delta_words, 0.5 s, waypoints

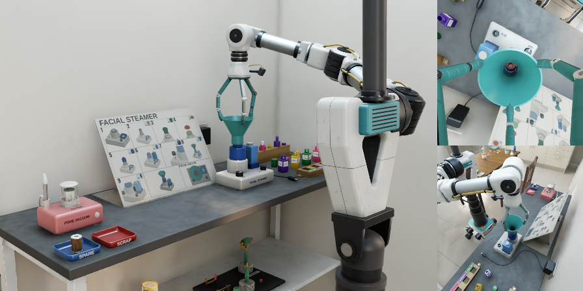R 72 291 1805, 0 100 2, -74 2 -67, 104, tips 0 -59 199, 48 28 199, -52 30 199. Camera 533, 0 21 98, 100 0 0

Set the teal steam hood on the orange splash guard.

R down 12 tipaway 0 close 15t500521499i471485496m529483498
